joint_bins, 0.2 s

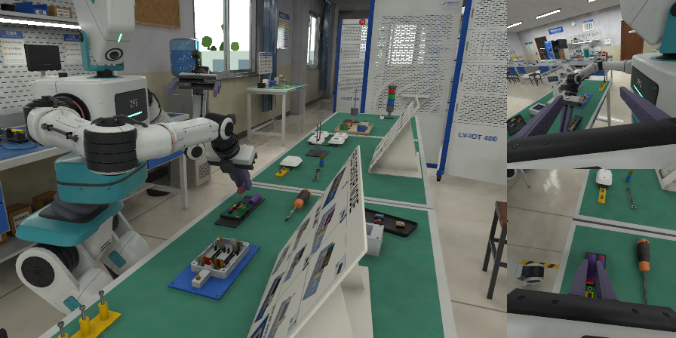R joints 88 41 -91 109 -86 50 -9, 469 0 65, 16 61 -78, 97 -25 0, 17. L joints 31 32 25 137 -60 89 -4, 289 128 322, 14 -98 -16, -99 -15 4, 128. Torso joints 257. Base. Camera 615 -1024 427, -11 95 -29, 99 12 1

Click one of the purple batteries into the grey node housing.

138 155 130 137 150 136 107 0 130 129 127 127 129 127 129 255 126 128 128 128
